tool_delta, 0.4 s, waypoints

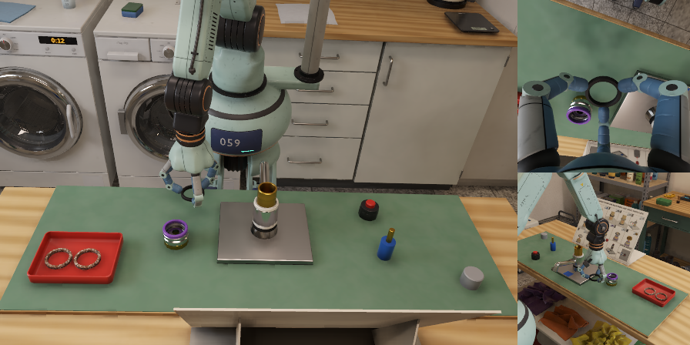R -111 695 799, 0 100 0, 98 0 -22, 47, tips 0 -32 134, 27 15 133, -26 15 132. Base. Camera 764, 3 62 79, 100 -5 0

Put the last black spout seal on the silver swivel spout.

R486621416501500556486t500503499i495498498m504497498 B500500500
